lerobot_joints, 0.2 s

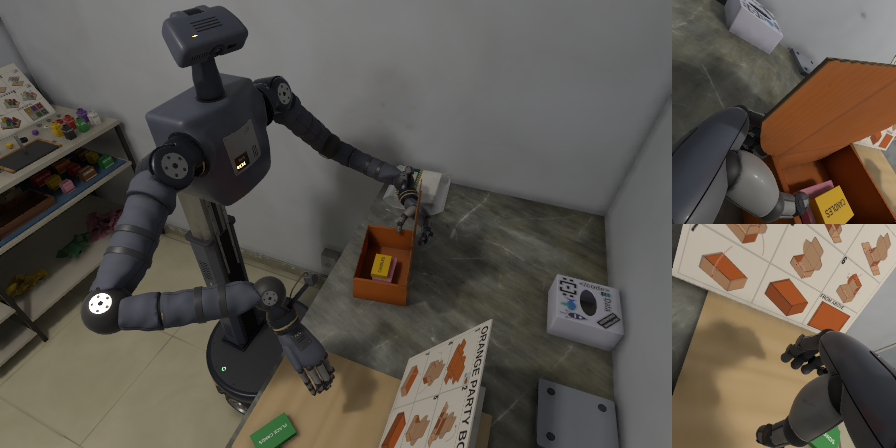R joints 35 67 -51 113 33 -68 67, 512 -356 1008, 0 0 -100, 95 -32 0, 76, tips 15 1 125, 21 92 125, 4 92 125, -12 92 122, -28 94 108. L joints 16 35 -20 76 112 -47 4, 563 187 985, -5 -97 -25, -99 2 14, 59, tips 16 -10 124, 21 -83 125, 4 -84 126, -13 -84 121, -28 -86 109. Torso joints 846. Base. Camera 794 -743 1875, -35 66 -67, 89 45 -3
{"right_j1.pos": 35.0, "right_j2.pos": 66.8, "right_j3.pos": -51.2, "right_j4.pos": 113.5, "right_j5.pos": 33.4, "right_j6.pos": -68.2, "right_j7.pos": 67.4, "right_grip.pos": 79, "right_thumb_x.pos": 14.5, "right_thumb_y.pos": 0.9, "right_thumb_z.pos": 124.5, "right_index_x.pos": 21.0, "right_index_y.pos": 92.1, "right_index_z.pos": 125.4, "right_middle_x.pos": 3.6, "right_middle_y.pos": 92.1, "right_middle_z.pos": 125.1, "right_ring_x.pos": -12.2, "right_ring_y.pos": 92.3, "right_ring_z.pos": 121.8, "right_little_x.pos": -27.6, "right_little_y.pos": 93.5, "right_little_z.pos": 107.6, "left_j1.pos": 16.1, "left_j2.pos": 35.1, "left_j3.pos": -20.1, "left_j4.pos": 75.8, "left_j5.pos": 111.9, "left_j6.pos": -46.9, "left_j7.pos": 3.7, "left_grip.pos": 61, "left_thumb_x.pos": 15.6, "left_thumb_y.pos": -9.7, "left_thumb_z.pos": 124.3, "left_index_x.pos": 20.9, "left_index_y.pos": -83.1, "left_index_z.pos": 125.3, "left_middle_x.pos": 3.6, "left_middle_y.pos": -84.0, "left_middle_z.pos": 125.7, "left_ring_x.pos": -12.7, "left_ring_y.pos": -83.7, "left_ring_z.pos": 121.4, "left_little_x.pos": -27.7, "left_little_y.pos": -86.0, "left_little_z.pos": 109.2, "t1.pos": 846.3, "forward.pos": 0.0, "left.pos": 0.0, "turn_left.pos": 0.0}

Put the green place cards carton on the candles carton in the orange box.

{"right_j1.pos": 31.7, "right_j2.pos": 73.0, "right_j3.pos": -49.6, "right_j4.pos": 111.2, "right_j5.pos": 35.9, "right_j6.pos": -63.0, "right_j7.pos": 68.2, "right_grip.pos": 79, "right_thumb_x.pos": 14.6, "right_thumb_y.pos": 0.2, "right_thumb_z.pos": 124.5, "right_index_x.pos": 21.0, "right_index_y.pos": 92.8, "right_index_z.pos": 125.4, "right_middle_x.pos": 3.6, "right_middle_y.pos": 92.2, "right_middle_z.pos": 125.0, "right_ring_x.pos": -12.1, "right_ring_y.pos": 92.2, "right_ring_z.pos": 121.9, "right_little_x.pos": -27.4, "right_little_y.pos": 93.6, "right_little_z.pos": 107.3, "left_j1.pos": 16.1, "left_j2.pos": 34.7, "left_j3.pos": -19.9, "left_j4.pos": 75.0, "left_j5.pos": 112.0, "left_j6.pos": -47.1, "left_j7.pos": 2.6, "left_grip.pos": 59, "left_thumb_x.pos": 6.7, "left_thumb_y.pos": -12.0, "left_thumb_z.pos": 123.7, "left_index_x.pos": 20.8, "left_index_y.pos": -84.1, "left_index_z.pos": 126.0, "left_middle_x.pos": 3.7, "left_middle_y.pos": -84.0, "left_middle_z.pos": 125.9, "left_ring_x.pos": -12.7, "left_ring_y.pos": -83.9, "left_ring_z.pos": 121.4, "left_little_x.pos": -27.6, "left_little_y.pos": -85.8, "left_little_z.pos": 109.2, "t1.pos": 846.0, "forward.pos": 0.0, "left.pos": 0.0, "turn_left.pos": 0.0}
